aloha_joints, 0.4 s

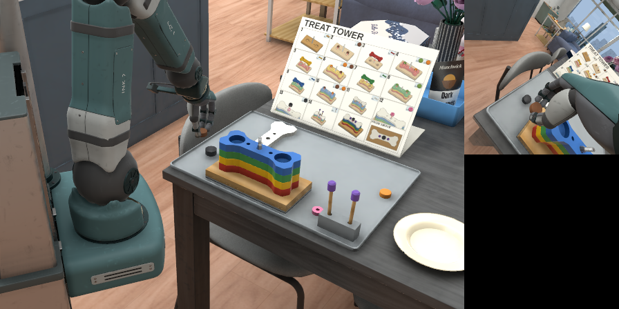R joints -46 3 139 1 0, 338 310 123, 0 0 -100, 70 72 0, 23, tips 15 27 124, 24 65 125, 7 64 125. Torso joints 518. Base. Camera -29 -864 834, 30 79 -54, 94 -35 2
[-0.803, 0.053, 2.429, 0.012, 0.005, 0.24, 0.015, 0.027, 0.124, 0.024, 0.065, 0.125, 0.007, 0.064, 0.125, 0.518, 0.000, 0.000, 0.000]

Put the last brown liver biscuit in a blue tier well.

[-0.626, 0.034, 2.364, 0.104, 0.002, 0.08, 0.015, 0.032, 0.123, 0.023, 0.064, 0.125, 0.007, 0.061, 0.124, 0.518, 0.000, 0.000, 0.000]
